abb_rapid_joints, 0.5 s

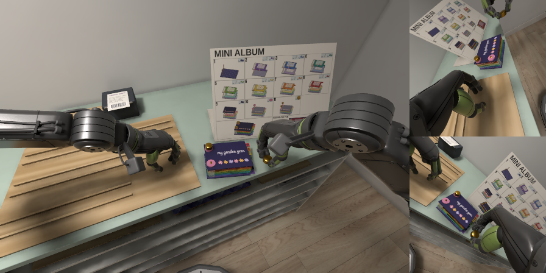R joints 59 41 -42 135 59 -102 47, 392 -121 913, 0 0 -100, 91 42 0, 15, tips 15 29 124, 23 58 126, 7 59 126, -10 43 56, -22 42 51. L joints 116 61 -123 134 66 -42 44, 388 148 851, 2 -3 -100, -76 65 -3, 27, tips 15 -26 125, 24 -68 125, 6 -68 125, -10 -40 66, -21 -39 60. Torso joints 300. Base. Head 6 46. Camera 102 8 1270, 69 7 -72, 10 -100 0
T_ROB_R: MoveAbsJ [59.2,41.2,-42.2,135.3,59.2,-101.5,47.2], vmax, fine, tool0;
T_ROB_R: g_MoveTo 14.5;
T_ROB_R: Set_thumb [15.1,29.2,124.3];
T_ROB_R: Set_index [23.0,58.3,125.5];
T_ROB_R: Set_middle [6.5,59.2,125.6];
T_ROB_R: Set_ring [-10.0,43.1,55.6];
T_ROB_R: Set_little [-21.9,41.8,50.7];
T_ROB_L: MoveAbsJ [116.1,61.1,-123.1,134.4,65.5,-42.2,44.0], vmax, fine, tool0;
T_ROB_L: g_MoveTo 26.7;
T_ROB_L: Set_thumb [15.5,-25.9,124.5];
T_ROB_L: Set_index [24.0,-67.7,125.4];
T_ROB_L: Set_middle [6.4,-67.5,125.3];
T_ROB_L: Set_ring [-9.7,-40.0,65.8];
T_ROB_L: Set_little [-21.1,-39.5,59.8];
Set_torso [299.6];
Set_base [0.0,0.0,0.0];
Set_head [5.7,45.8];

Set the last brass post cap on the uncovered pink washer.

T_ROB_R: MoveAbsJ [68.0,25.7,-58.8,127.6,52.7,-98.7,53.5], vmax, fine, tool0;
T_ROB_R: g_MoveTo 0.0;
T_ROB_R: Set_thumb [16.1,41.5,120.7];
T_ROB_R: Set_index [21.7,51.4,123.3];
T_ROB_R: Set_middle [6.2,52.9,122.7];
T_ROB_R: Set_ring [-10.1,43.4,55.5];
T_ROB_R: Set_little [-21.5,41.9,50.7];
T_ROB_L: MoveAbsJ [117.3,60.8,-124.5,134.5,65.4,-41.5,44.4], vmax, fine, tool0;
T_ROB_L: Set_thumb [15.6,-26.5,123.8];
T_ROB_L: Set_index [24.0,-68.1,125.4];
T_ROB_L: Set_middle [6.4,-67.4,125.3];
T_ROB_L: Set_ring [-9.8,-39.9,65.7];
T_ROB_L: Set_little [-20.8,-39.5,59.9];
Set_base [0.0,-0.1,0.0];
